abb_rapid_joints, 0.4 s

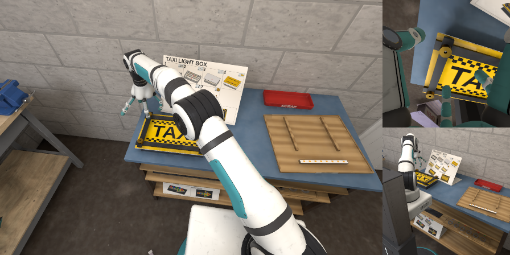R joints -42 61 44 0 74 168, 601 494 135, 0 0 -100, -58 -81 0, 102, tips 0 -59 147, 113 -37 129, 35 48 147, -35 48 147, -113 -37 129. Torso joints 718. Base. Head 8 53. Camera 16 200 796, 59 8 -80, 14 -99 0
MoveAbsJ [-42.3,61.4,44.3,0.1,74.1,167.7], vmax, fine, tool0;
g_MoveTo 102.4;
Set_thumb [0.0,-59.2,146.7];
Set_index [112.7,-36.6,129.1];
Set_middle [34.6,48.2,146.7];
Set_ring [-34.5,48.0,146.6];
Set_little [-112.7,-36.5,129.1];
Set_torso [718.2];
Set_base [0.0,0.0,0.0];
Set_head [8.0,53.1];

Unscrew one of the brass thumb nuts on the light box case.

MoveAbsJ [-42.4,62.0,45.2,0.1,72.4,167.7], vmax, fine, tool0;
g_MoveTo 70.6;
Set_thumb [0.0,-44.7,146.7];
Set_index [112.3,-37.1,128.7];
Set_middle [24.0,33.3,146.7];
Set_ring [-23.9,32.8,146.7];
Set_little [-112.3,-37.1,128.7];
Set_base [-0.1,0.1,0.0];
Set_head [7.9,53.1];
